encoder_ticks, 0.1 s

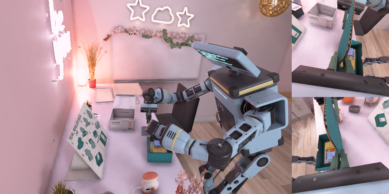R joints 67 22 -32 84 81 -83 -53, 562 -73 169, 2 76 -65, 100 -3 0, 5. L joints 91 36 -73 80 114 -61 -60, 568 80 182, -2 -76 -65, -100 2 0, 18. Torso joints 440. Base. Camera 691 1041 839, -8 -91 -40, -100 7 5
2816,2293,1679,3002,2974,1104,1443,5,3088,2455,1221,2964,3342,1350,1369,18,440,0,0,2048

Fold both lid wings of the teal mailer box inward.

2814,2294,1680,3004,2974,1105,1444,0,3093,2468,1229,2967,3349,1336,1365,33,440,0,0,2048
